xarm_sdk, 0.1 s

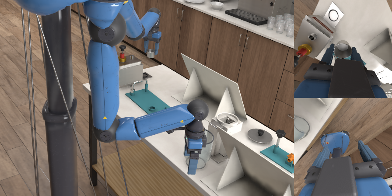R 390 -214 193, 0 0 -100, 0 -100 0, 94. L 276 770 218, 0 -1 -100, 92 -40 1, 54. Base. Camera 151 -1296 1067, 5 87 -49, 100 -2 6
right.set_servo_cartesian([389.9, -213.9, 192.9, -179.9, -0.2, 0.2])
right.set_gripper_position(850)
left.set_servo_cartesian([275.8, 769.9, 218.4, 179.7, 0.4, 66.5])
left.set_gripper_position(491)
base.move(0.0, 0.0, 0.0)

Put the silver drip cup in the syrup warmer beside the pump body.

right.set_servo_cartesian([389.7, -214.1, 192.9, -179.9, -0.2, 0.2])
left.set_servo_cartesian([289.3, 786.4, 225.0, 180.0, 0.0, 67.5])
left.set_gripper_position(401)
base.move(0.1, -0.1, 0.0)
